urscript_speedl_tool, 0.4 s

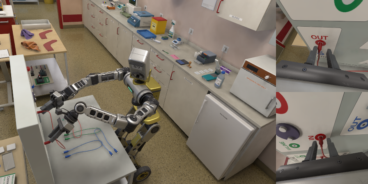R -466 814 849, -53 13 -84, -13 97 23, 30. L -351 818 657, -61 59 -53, -48 26 84, 30. Base. Camera 1168, 7 59 81, 99 -11 0

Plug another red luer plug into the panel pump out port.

speedl(in_tool([0.036, 0.080, -0.193, -0.12, 0.03, 0.11]), a=5) # right
rq_move(92) # right
speedl(in_tool([-0.071, 0.177, -0.102, -0.36, 0.04, 0.23]), a=5) # left
rq_move(186) # left
set_base([0.000, 0.000, 0.000])
